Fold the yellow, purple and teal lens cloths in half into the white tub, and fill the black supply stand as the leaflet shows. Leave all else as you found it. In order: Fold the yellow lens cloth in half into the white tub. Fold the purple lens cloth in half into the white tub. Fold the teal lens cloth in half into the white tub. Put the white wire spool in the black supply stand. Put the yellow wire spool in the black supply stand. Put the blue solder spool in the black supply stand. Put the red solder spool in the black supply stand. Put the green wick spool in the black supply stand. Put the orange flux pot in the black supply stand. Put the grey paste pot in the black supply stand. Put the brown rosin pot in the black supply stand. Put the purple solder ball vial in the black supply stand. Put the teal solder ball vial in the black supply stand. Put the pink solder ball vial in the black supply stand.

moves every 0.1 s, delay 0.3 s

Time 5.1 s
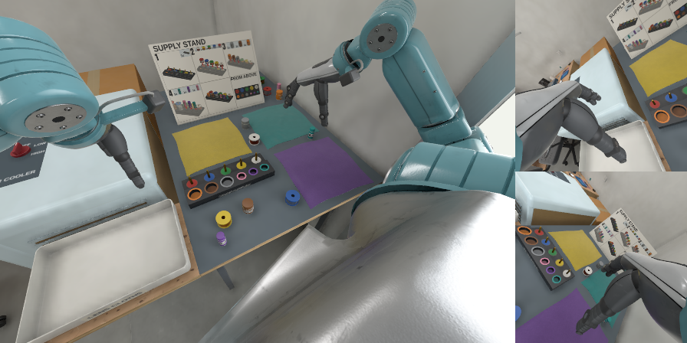C550 R526570360500600500430500571096t515488623i521606624m504606625e593567317 L433567311500600500570500429096t515512623i521394624m504394625e399527241 E456550

hold
Re497504501
Re491510503
Re487515504
Re485516505
Re484515505
R495500500t500505501i500495501m500494500 L497501500t500495501i500505501m500506500
R486502499t500511501i500489501m500489500e500493506 L493502501t500489501i500511501m500511500
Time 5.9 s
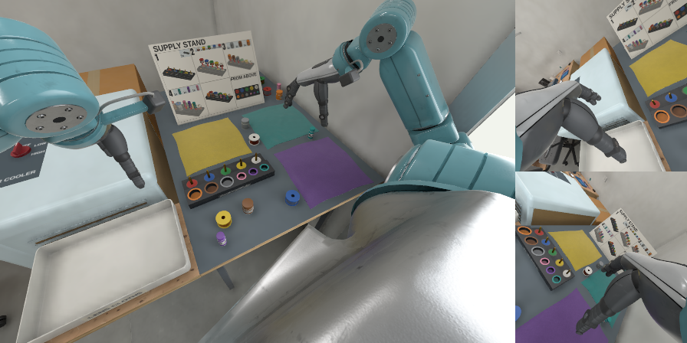C550 R526570360500600500430500571096t515488623i521606624m504606625e588572319 L433567311500600500570500429096t515512623i521394624m504394625e399527241 E456550

R474503498t500511501i500488501m500488500e505482510 L487504501t500489501i500512501m500512500
R462504497t500513500i500488500m500488500 L481505502t500487500i500512500m500512500
R456504497t500512500i500489500m500488500 L478506502t500488500i500511500m500512500
R455504496t500512500i500489500m500488500e492467523 L478507502t500488500i500511500m500512500
R459504496t500503500i500499500m500499500e493463521 L481506502t500497500i500501500m500501500
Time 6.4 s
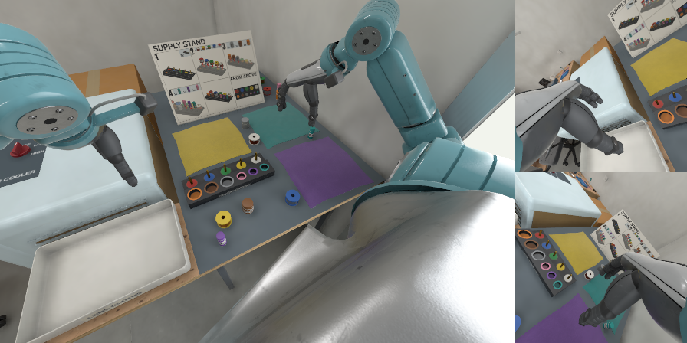C550 R513572359501600500430501571074t515502624i521591626m504592625e587567324 L427568312500600500570500429074t515498624i521409626m504408625e397528239 E456550

R467503498t501515499i500492499m500496499e493463517 L485505501t500485499i500508499m500504499
R474503499t500502500i500497500m500496500e487485514 L487504501t500498500i500503500m500504500
R476503499t500504500i500495500m500495500e476512513 L488503501t500496500i500505500m500505500
R470504498t500501500i500498500m500499500 L485504502t500499500i500502500m500501500
R461504498t501516498i500489499m500497499 L481506502t501484498i500510499m500503500
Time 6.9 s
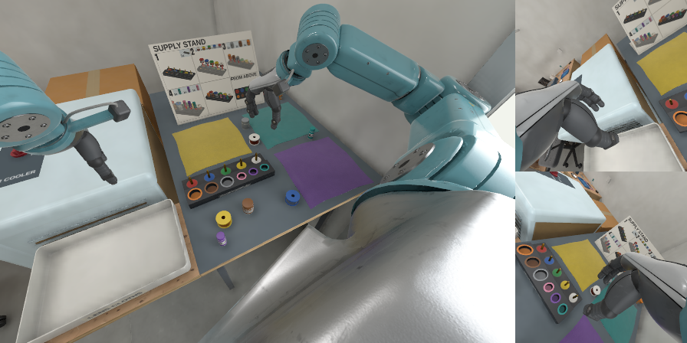C550 R495574358501600500430501571051t516515624i521580625m504582625e582551334 L418571313500600500570500429051t515485624i521420625m504418625e393530235 E456550

R454504496t500499500i500499500m500498500 L478507501t500501500i500501500m500502500
R453504496i500502500 L477507502i500498500
R454505496t499491501 L477506502t499509501
R454505496 L478506502
R454505497 L477507502
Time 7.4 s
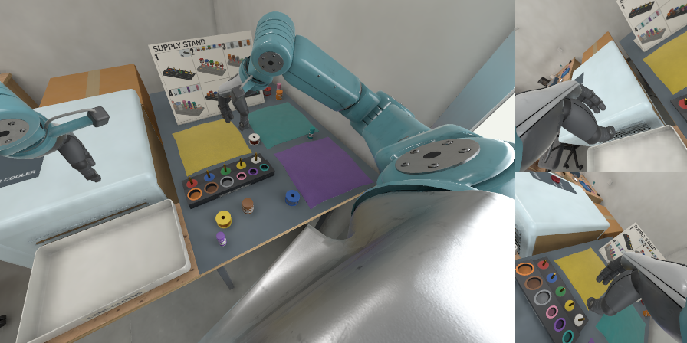C550 R476576356500600500430500571045t516518624i521577625m504579625e556564342 L408574314500600500570500429045t515482624i521423625m504421625e391532231 E456550

R454505497 L477507502
R455505496 L478506502
R455505496 L478506502
R454505497 L478507502
R454505497 L477507502e497501495
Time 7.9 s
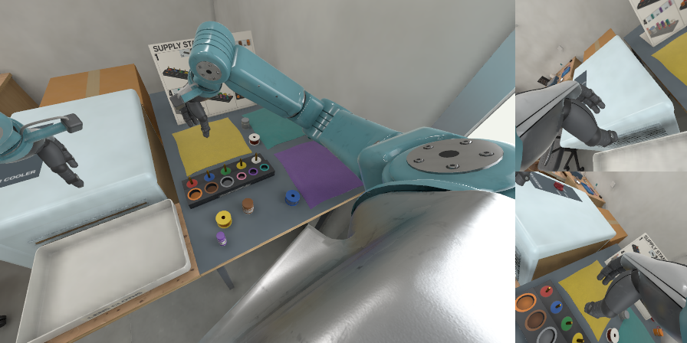C550 R451579354501600500430501571050t515514625i521579625m504579625e531567342 L396578315500600500570500429050t515486625i521421625m504421625e388535228 E456550

R454506496 L477507502
R454506496 L477506502
R459505497 L480506501
R466503498 L483505501
R474503498 L487504501
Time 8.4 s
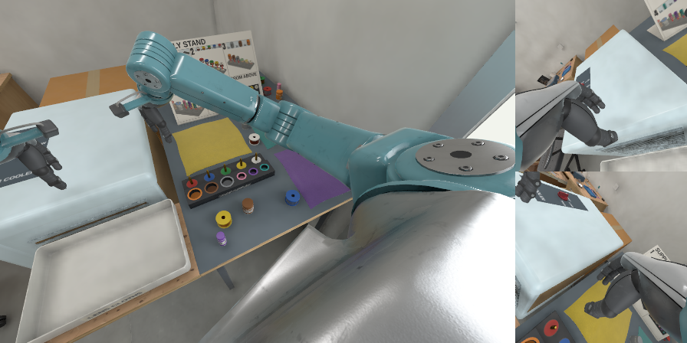C550 R426582352501600500430501571050t515514625i521579625m504579625e509565337 L384581316500600500570500429050t515486625i521421625m504421625e387536226 E456550

R481502499 L491503501
R489501500 L495502501
R495501500
L500500500
hold
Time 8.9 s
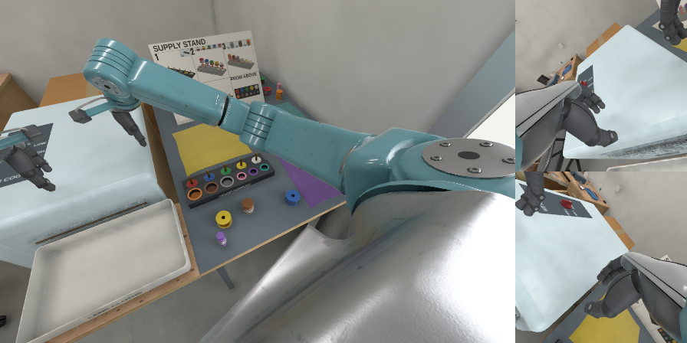C550 R413583351500600500430500571050t515514625i521579625m504579625e499562332 L378583316500600500570500429050t515486625i521421625m504421625e387538225 E456550

hold
B502497496
B507488483
B513475465
B519464450
B522457441
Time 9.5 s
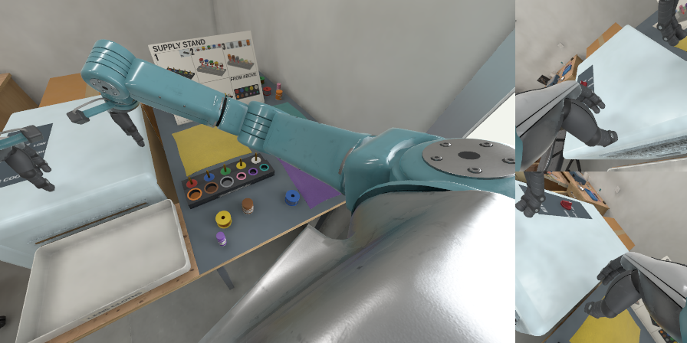C550 R413583351500600500430500571050t515514625i521579625m504579625e500562334 L378583316500600500570500429050t515486625i521421625m504421625e388538228 E456550

B523455438
B522457441
B519464450
B513474464
B507487482
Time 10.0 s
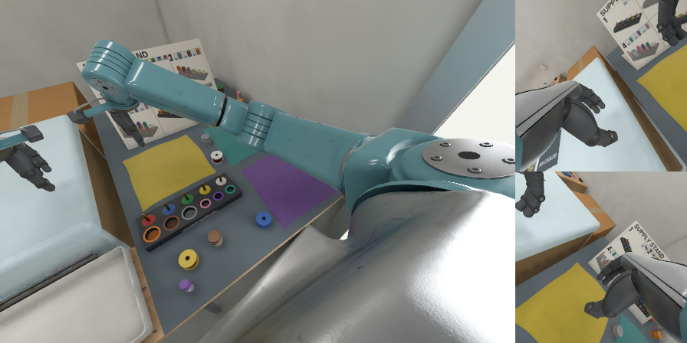C550 R413583351500600500430500571050t515514625i521579625m504579625e499562332 L378583316500600500570500429050t515486625i521421625m504421625e387538225 E456550

R499498496
hold
hold
hold
hold
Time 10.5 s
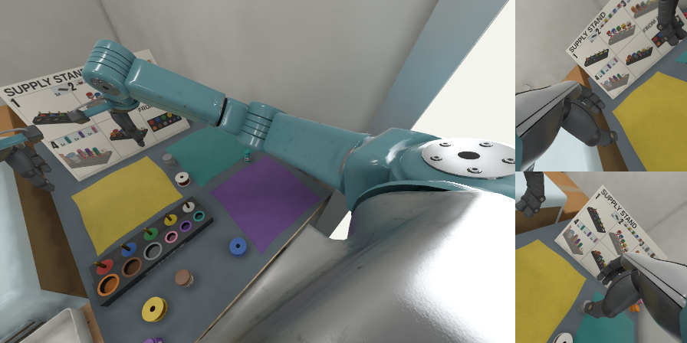C550 R413583351500600500430500571050t515514625i521579625m504579625e499562332 L377583316500600500570500429050t515486625i521421625m504421625e387538226 E456550

hold
hold
E510500
E535500
E568500
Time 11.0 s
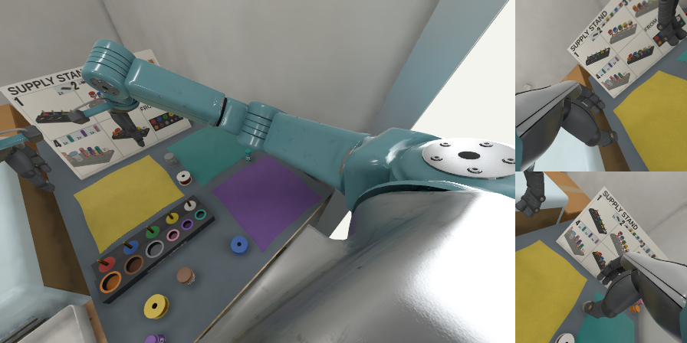C550 R413583351500600500430500571050t515514625i521579625m504579625e499562332 L378583316500600500570500429050t515486625i521421625m504421625e387538225 E456550

E599500
E618500
E620500
E605500
E574500
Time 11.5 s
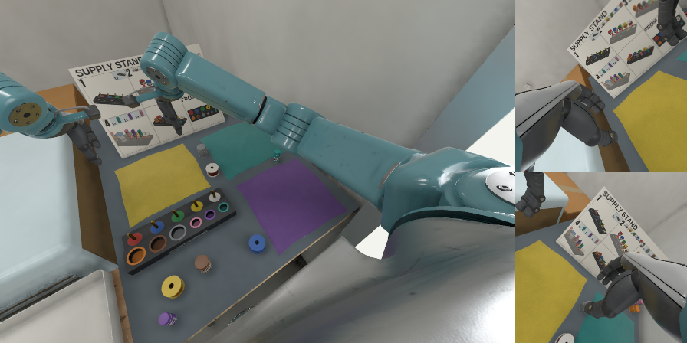C550 R453583371500600500455500589050t515514625i521579625m504579625e529562326 L409583348500600500545500411050t515486625i521421625m504421625e390538259 E473550

hold
hold
hold
hold
hold
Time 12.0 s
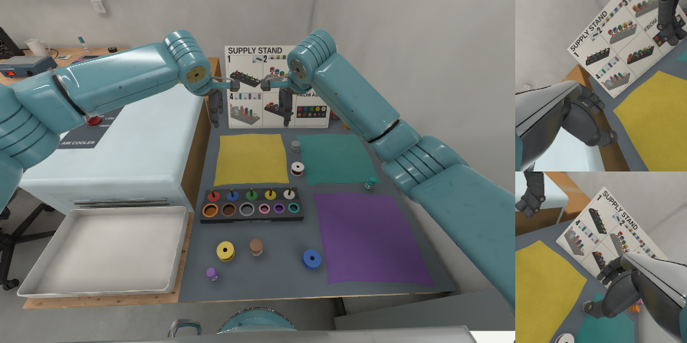C550 R519583375500600500499500600050t515514625i521579625m504579625e567562302 L469583374500600500501500400050t515486625i521421625m504421625e413538302 E500550

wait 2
R500510501 L500510501
R500521501 L500521501
R500531502 L500531501
R500537503 L500537502
R500540502 L500540502
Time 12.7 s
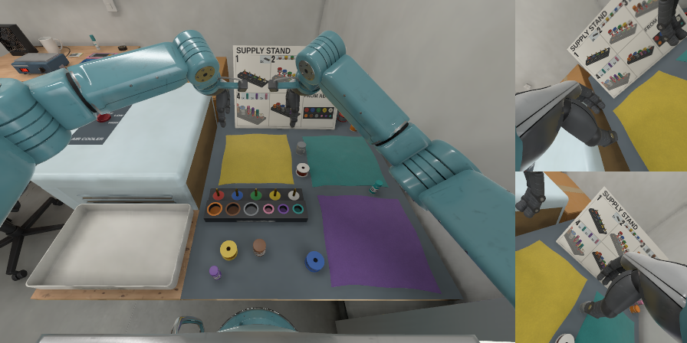C550 R520586375500600500500500600050t515514625i521579625m504579625e568564301 L470586375500600500500500400050t515486625i521421625m504421625e414540303 E500550

R500540502 L500540501
R500540501 L500540501e505517498
R500540500 L500540501e506516498
R500535500 L500535500
R500529500 L500530499
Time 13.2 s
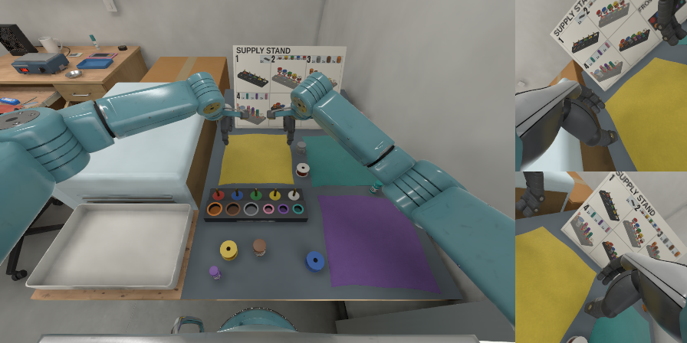C550 R520608376500600500500500600050t515514625i521579625m504579625e567573297 L470608376500600500500500400050t515486625i521421625m504421625e416551302 E500550

R499522500 L500522500
R500517500 L500516500
R500511500 L500511500
R500508500 L500508500
R500505500 L500505500
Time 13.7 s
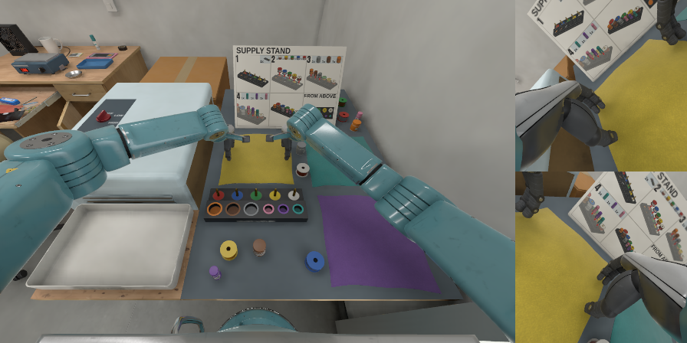C550 R520623376500600500500500600050t515514625i521579625m504579625e565578294 L470623376500600500500500400050t515486625i521421625m504421625e419558301 E500550

R500504500 L500504500
hold
R501502500
L500502500
hold
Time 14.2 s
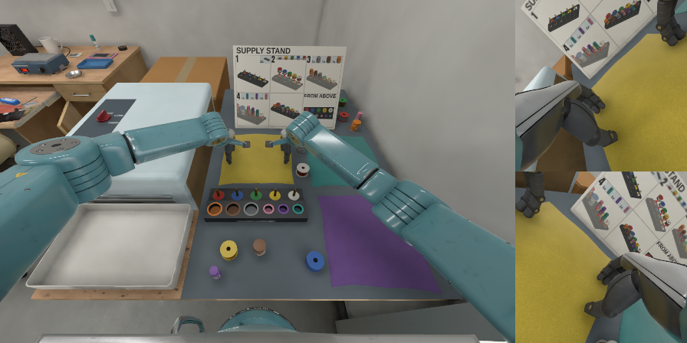C550 R520625376500600500499500600050t515514625i521579625m504579625e565579294 L470625376500600500500500400050t515486625i521421625m504421625e419559301 E500550

Rt500504500i500497500m500498500 Lt500496499i500502500m500502500
Rt500507500i500495500m500495500 Lt500493499i500505500m500504500
Lt500494500
Ri500495500m500495500 Lt500496500i500505500m500505500
Rt500501499i500496500m500495500 Lt500497500i500505500
Ri500496500m500495500 Lt500497500m500505500
Ri500496500m500495500 Lt500497500i500504500
Ri500496500m500495500 Lt500496500i500505500m500505500
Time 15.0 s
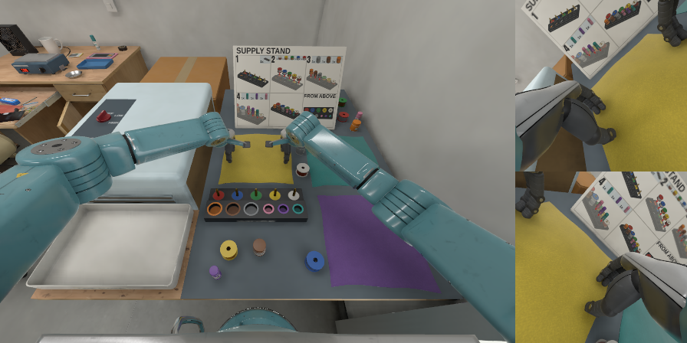C550 R520625376500600500499500600042t515516625i521573625m504574625e565579294 L470625376500600500500500400040t515480624i521426625m504425625e419559301 E500550

Ri500496500m500495500 Lm500505500
Ri500496500m500495500 Lt500496500i500505500m500505500
Ri500496500m500495500 Lt500495500i500505500m500505500
Ri500496500m500494500 Li500506500m500505500
Ri500495500m500499499 Lt500495500i500506500m500505500
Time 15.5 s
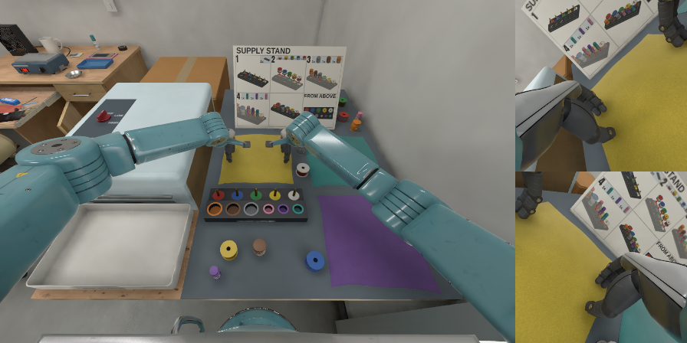C550 R520625377500600501499499600037t515517624i521567625m504570626e565579293 L470625376500600500500500400033t515478624i521431626m504429625e419559301 E500550

Ri500495500m500500499 Lt500495500i500507500m500505500
Ri500495500 Lt500495500i500503499m500506500
Ri500495500 Lt500495500i500502499m500506500
Ri500494499 Lt500496500m500506500
Rt500502500i500497499 Lt500495500m500502500
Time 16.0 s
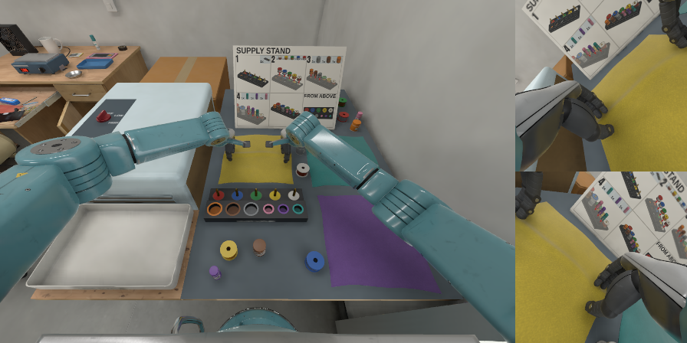C550 R520625377500600501499499600033t515517624i521562626m504568625e565579293 L470625376500600501501501400022t515472624i521434627m504435626e419559301 E500550

Rt501517498i499489496m500495499 Lt500495500m500501499
R500502499t500503501i500496500m500498501 Lt500495500
Rt500505500i500496500m500496500 Lt500495500
Rt499502501i501499501m500496500 Lt500495500
Ri500496500m500495500 Lt500495500m500501500
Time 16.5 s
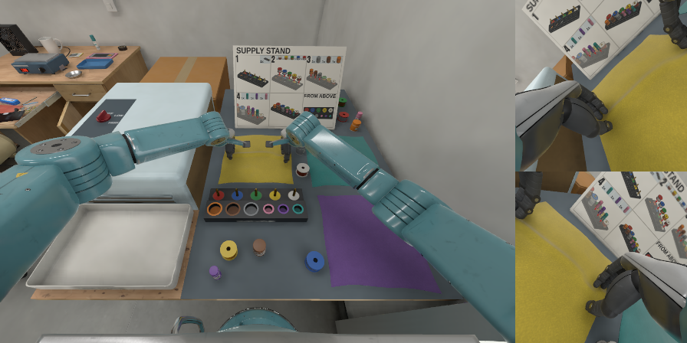C550 R520625376500600500500500600019t516526623i521553624m504567625e565579293 L470625376500600501500501400013t515464625i521436626m504437626e419559301 E500550

Rt500505500i500496500m500495500 Lt500494500
Rt500506500i500496500m500495500 Lt500493499
Rt500506500i500495499m500494500 Lt500493499
Rt500506500 Lt500493499
Rt500506500m500499499 Lt502484493i500510497m500505498
